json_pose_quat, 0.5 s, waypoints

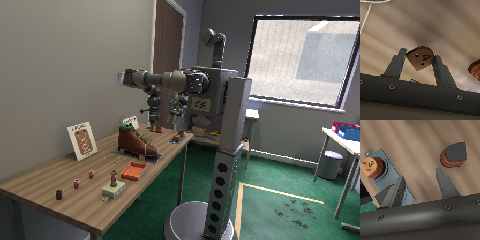R 420 -118 104, 11 52 -84, 98 -20 0, 56. L 443 92 85, 1 0 -100, 52 -86 0, 50. Base. Camera -401 1191 544, 47 -84 -26, -85 -51 9
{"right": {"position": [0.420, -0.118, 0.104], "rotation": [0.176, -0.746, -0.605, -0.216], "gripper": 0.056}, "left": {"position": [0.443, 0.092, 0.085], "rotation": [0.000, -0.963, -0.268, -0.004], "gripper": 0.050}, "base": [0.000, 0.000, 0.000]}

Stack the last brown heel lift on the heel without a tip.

{"right": {"position": [0.564, -0.112, 0.096], "rotation": [0.077, -0.904, -0.373, -0.193]}, "left": {"position": [0.331, 0.012, 0.084], "rotation": [0.002, -0.871, -0.492, 0.000], "gripper": 0.041}}
